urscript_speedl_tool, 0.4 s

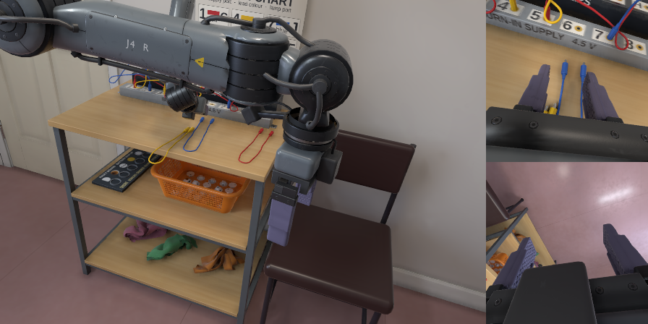R 102 331 406, 0 100 0, -45 0 -89, 94. L -108 495 1123, 16 53 83, 98 0 -18, 46. Base. Camera 564, 5 52 85, 100 -9 0

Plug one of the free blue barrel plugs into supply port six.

speedl(in_tool([0.000, 0.000, 0.000, 0.00, 0.00, 0.00]), a=5) # right
rq_move(0) # right
speedl(in_tool([0.004, 0.001, 0.059, 0.00, -0.07, -0.01]), a=5) # left
rq_move(191) # left
set_base([0.000, 0.000, 0.000])
